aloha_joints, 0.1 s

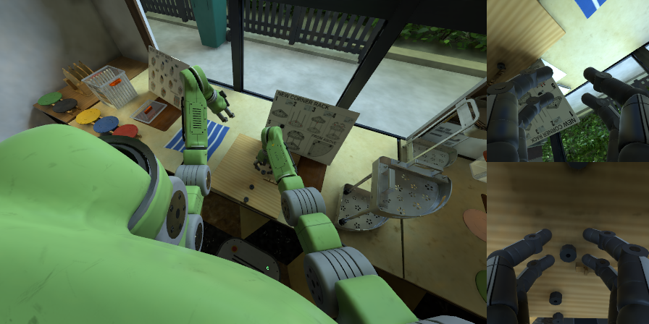R joints -35 32 27 28 147 105 -91, 534 124 41, 0 0 -100, 6 -100 0, 36, tips 19 -26 147, 18 26 147, -18 26 147, -18 -26 147. L joints 26 -3 67 65 154 124 -14, 592 368 283, 53 -7 -84, 58 76 30, 35, tips 18 26 146, 18 -26 146, -18 -26 146, -18 26 146. Torso joints 722. Base. Camera 96 34 794, 47 24 -85, 45 -89 0
[0.461, -0.060, 1.165, 1.134, 2.696, 2.165, -0.246, 0.28, 0.018, 0.026, 0.146, 0.018, -0.026, 0.146, -0.018, -0.026, 0.146, -0.018, 0.026, 0.146, -0.616, 0.558, 0.465, 0.488, 2.569, 1.824, -1.592, 0.29, 0.019, -0.026, 0.147, 0.018, 0.026, 0.147, -0.018, 0.026, 0.147, -0.018, -0.026, 0.147, 0.722, 0.000, 0.000, 0.000]

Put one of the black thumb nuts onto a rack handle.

[0.462, -0.061, 1.166, 1.135, 2.696, 2.166, -0.246, 0.28, 0.018, 0.026, 0.146, 0.018, -0.026, 0.146, -0.018, -0.026, 0.146, -0.018, 0.026, 0.146, -0.617, 0.582, 0.413, 0.480, 2.595, 1.766, -1.562, 0.26, 0.019, -0.022, 0.147, 0.018, 0.023, 0.147, -0.018, 0.023, 0.147, -0.018, -0.023, 0.147, 0.722, 0.000, 0.000, 0.000]
